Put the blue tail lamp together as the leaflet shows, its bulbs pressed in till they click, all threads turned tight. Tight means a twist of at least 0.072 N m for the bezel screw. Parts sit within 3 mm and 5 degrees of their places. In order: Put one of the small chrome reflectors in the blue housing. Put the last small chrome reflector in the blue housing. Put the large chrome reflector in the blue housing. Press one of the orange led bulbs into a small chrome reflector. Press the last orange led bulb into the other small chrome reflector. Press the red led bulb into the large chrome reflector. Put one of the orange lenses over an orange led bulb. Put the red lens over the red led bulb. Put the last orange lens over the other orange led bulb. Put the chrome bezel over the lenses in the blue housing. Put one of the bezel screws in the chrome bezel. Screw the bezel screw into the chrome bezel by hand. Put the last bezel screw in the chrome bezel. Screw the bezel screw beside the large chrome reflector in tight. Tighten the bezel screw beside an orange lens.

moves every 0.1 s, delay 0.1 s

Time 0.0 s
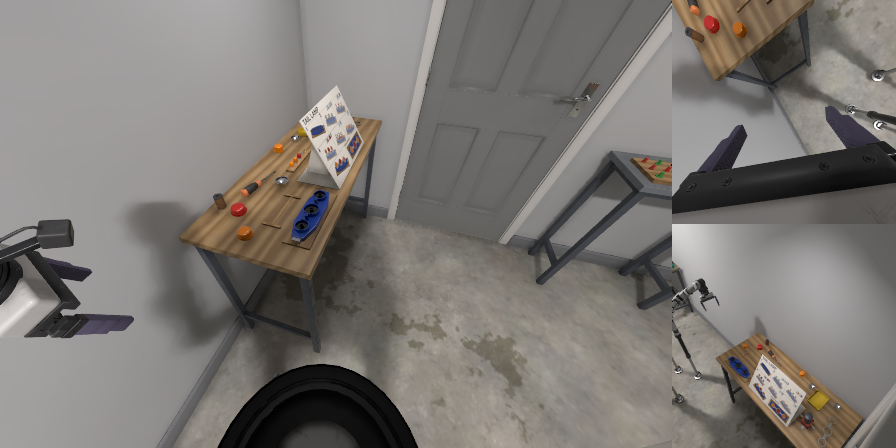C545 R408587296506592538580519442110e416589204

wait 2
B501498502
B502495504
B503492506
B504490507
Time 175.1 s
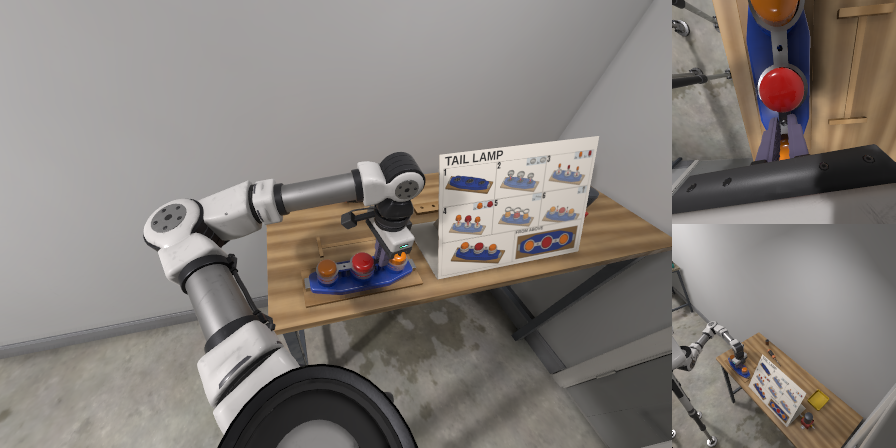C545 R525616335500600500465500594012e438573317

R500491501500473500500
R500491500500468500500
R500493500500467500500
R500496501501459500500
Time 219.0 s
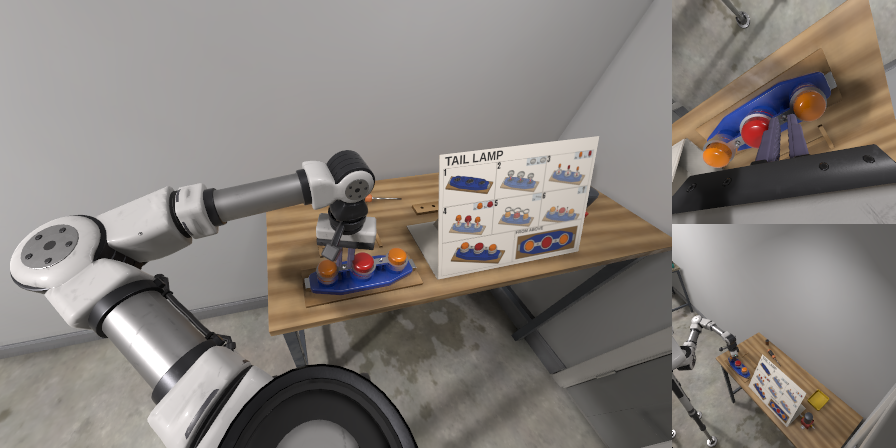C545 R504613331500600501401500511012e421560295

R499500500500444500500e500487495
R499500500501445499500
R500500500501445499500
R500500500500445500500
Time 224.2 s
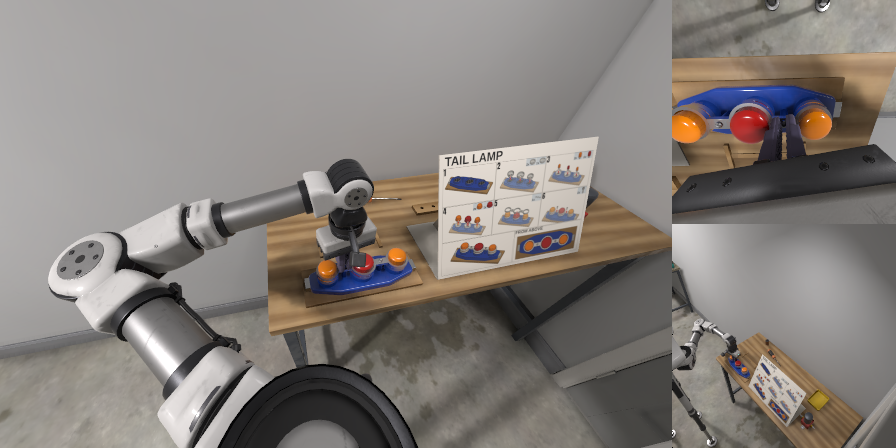C545 R504617331500600500405500470008e421572298

R500501501500556500500
R500501501500556500500
R500501501500557500500
R501501501500553500510
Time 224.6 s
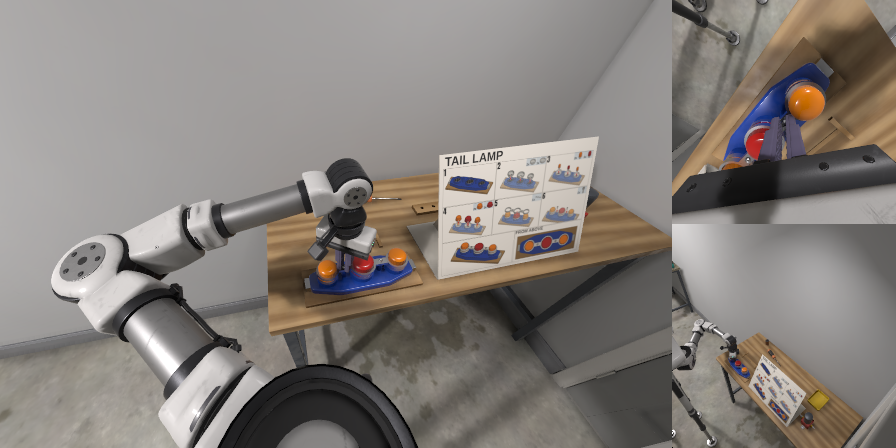C545 R503617331500600500414500550008e421573298

R501501501500533500504
R501501501500513500500
hold
hold
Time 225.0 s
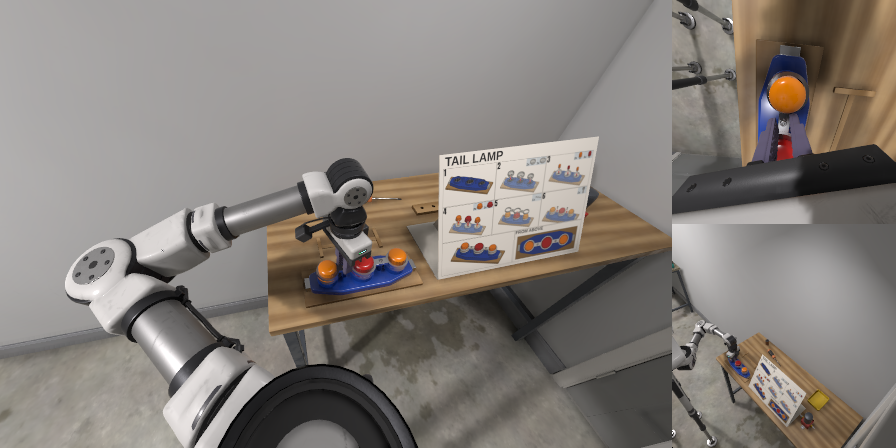C545 R504617331500600500449500586012e421576299

hold
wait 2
R500496500501491500500
R500492500501483500500
R500491500500480500500
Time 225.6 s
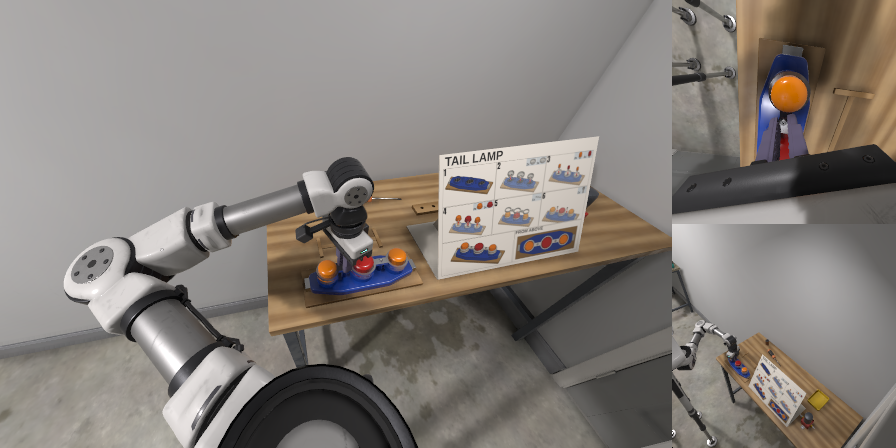C545 R504616331500600500443500582012e421576299

R500493501500477500500e501486499
R500496500500465500500e498469492
R500499500501452500500e498465490
R499499500501446500500
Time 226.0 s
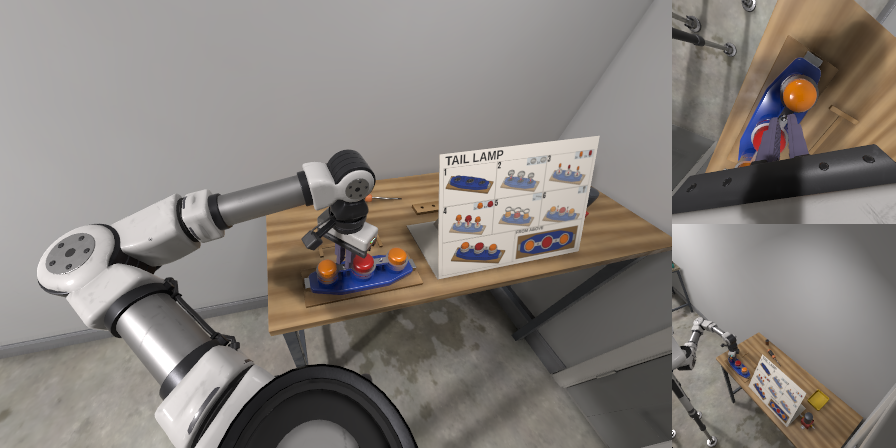C545 R504613331500600500413500549012e421567297

R500500500500445499500
R500500500500445499500
R500500500500444500500e501488497
R500500500501444500500
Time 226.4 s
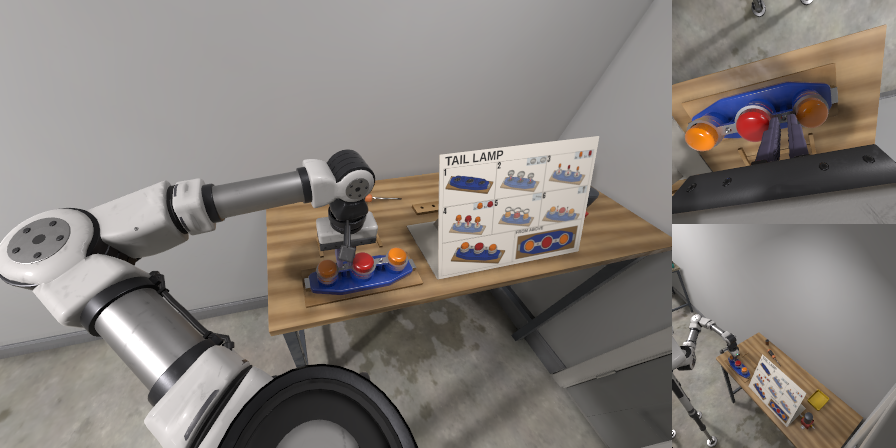C545 R504613331500600500404500471012e421558294

R500500500501445499500
R499500499501445499500
R500500499500445500500
R500500500500444500500e503487497
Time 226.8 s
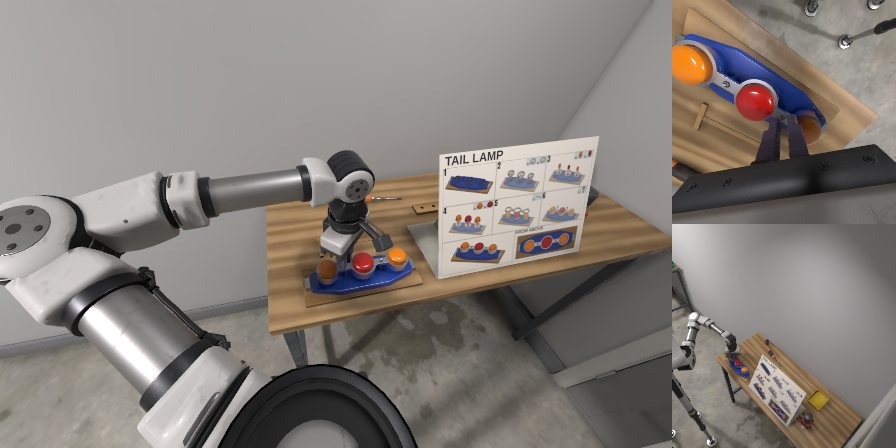C545 R504613331500600501456501410012e422551292

R500500501500444499500e500501500
R500500500501445499500e498505500
R500500500501445500500e501499500
R500500500500444500500e500502501
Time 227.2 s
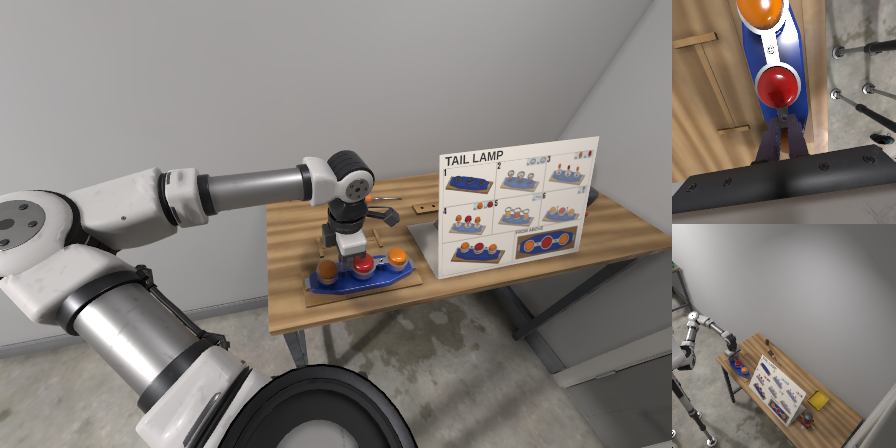C545 R504613331500600501535501406012e422549292

R500500500500444500500
R500500500501445500500e499502500
R500500500501445500500e499501500
R500500500500445499500e499502500
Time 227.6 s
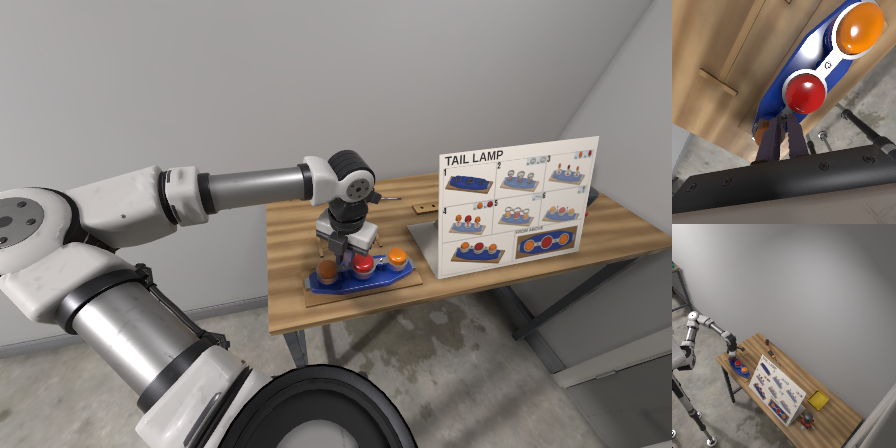C545 R504613331500600501592500461012e422548292

R500500500500444500500e500499500
R500500500500444500500e501497499
R500500500501445500500e500501500
R500500500501445500500e499501500
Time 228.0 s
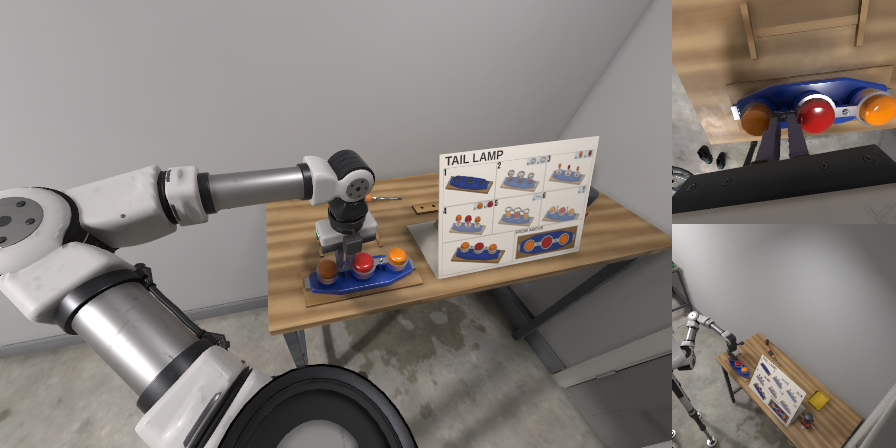C545 R504613331500600500595500532012e423548291

R500500500500446500500e499505502
R500501500500455500500
R500503500500466500500e501496499
R500506500500471500500
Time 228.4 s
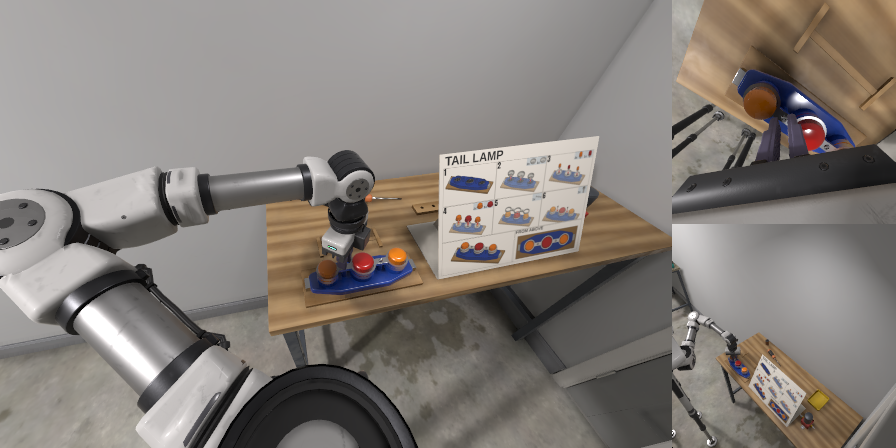C545 R504613331500600501542500591012e422549292

R500508500500472500500
R500507500500472500500
R500505500501474500488
R499502500500483500500
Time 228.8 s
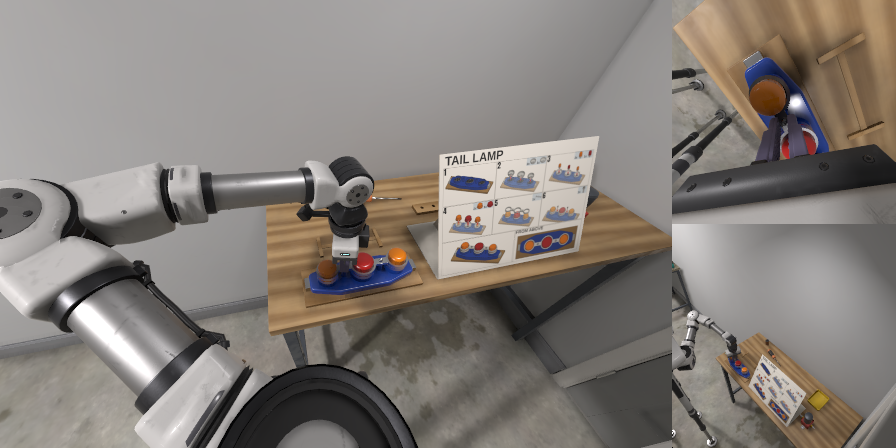C545 R504616331500600500502500600012e424545291

hold
R500501500500499500500
R500501500500504500500
R500501500500523500500
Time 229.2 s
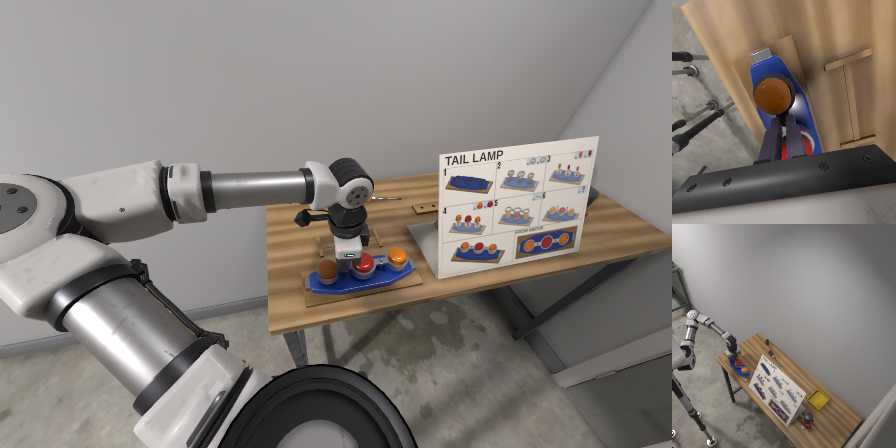C545 R504616331500600500492500600008e424544291

R500501500500544500500e494520505
R500501500500555500500
R500501500500558500500
R500501500499558500500
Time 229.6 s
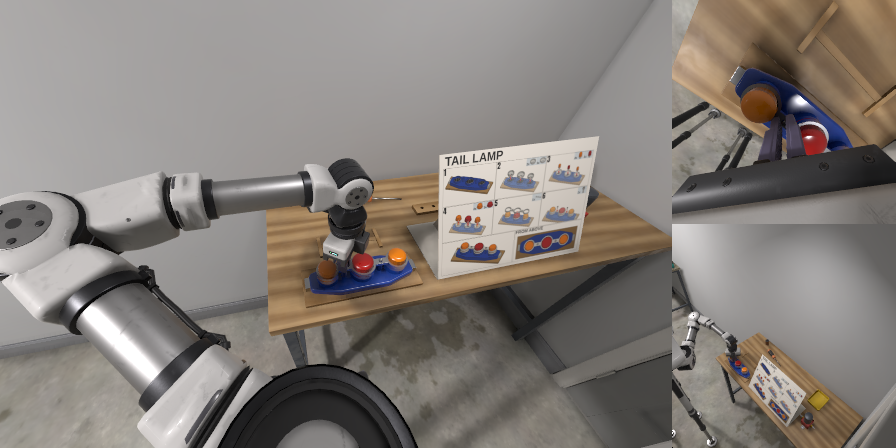C545 R504617331500600501552499585008e422550292

R500501500499557500500e497522506
R500501500500557501500
R500501500500558501500
R500501500499558500500e499519505
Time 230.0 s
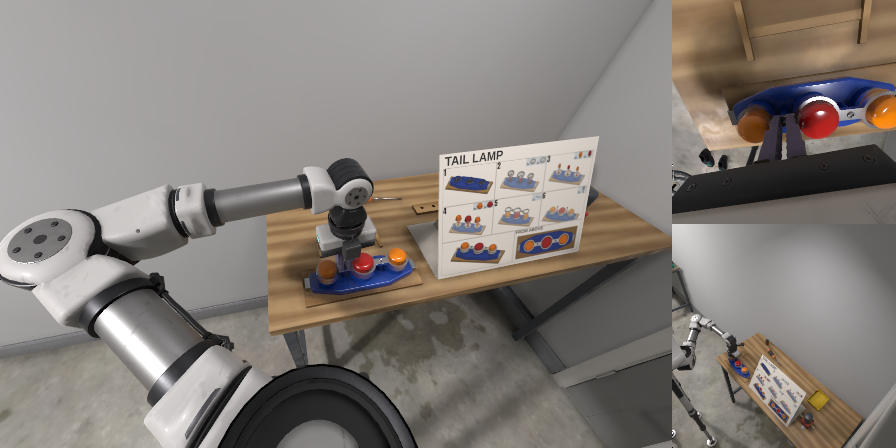C545 R504617331500600501598500519008e421558294

R500501500499557500500
R500501500500557500500
R500501500500557501500e500518505
R500501500500558501500
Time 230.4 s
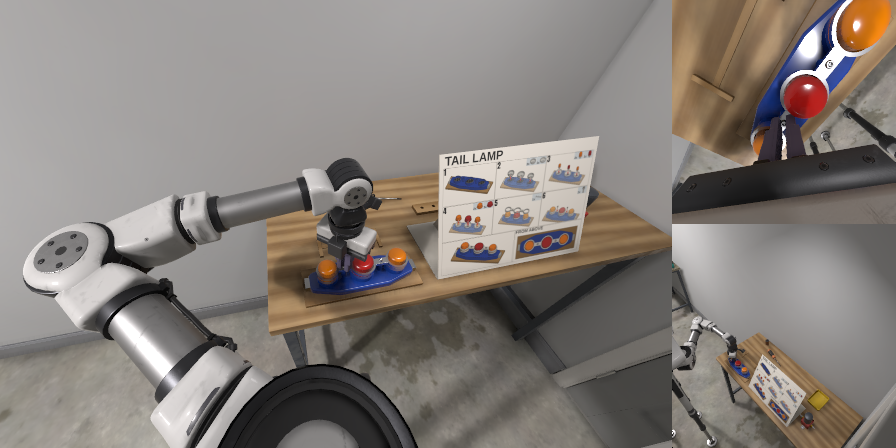C545 R504617331501600501580500440008e420565296

R500501500499558501500
R500501500499557501500
R500501500500557500500e501500500
R499501500500557500500e500495498
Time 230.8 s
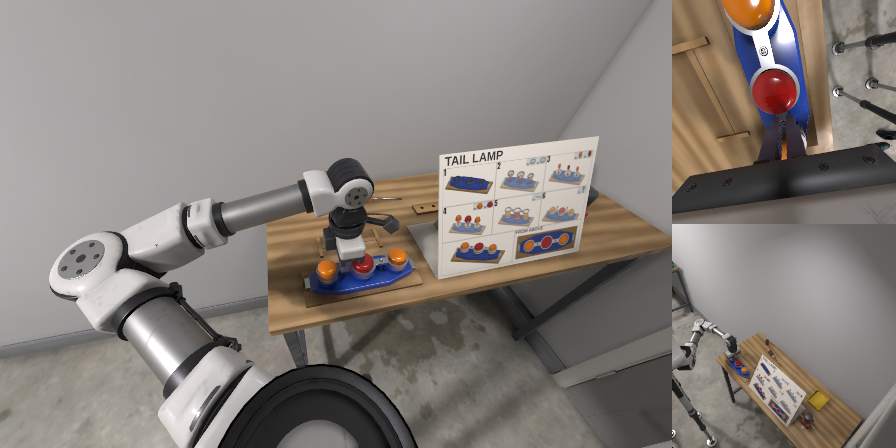C545 R504617331500600500509500400008e421571298

R499501500500557501500
R500501501500557501500
R500501501499557501500e499496500
R500501501499557501500
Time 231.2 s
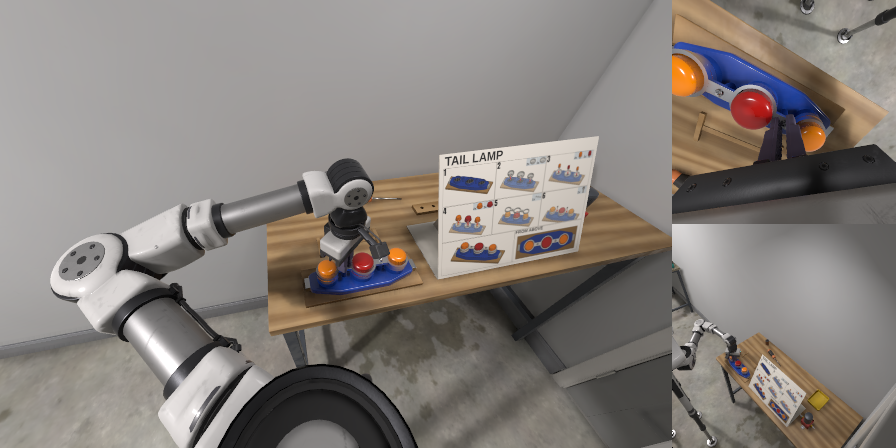C545 R504617331500600501440501420008e421572298

R500501501500557501500
R500501501500557500500e500501500
R500502501500557500500e501493499
R500502501500557500500
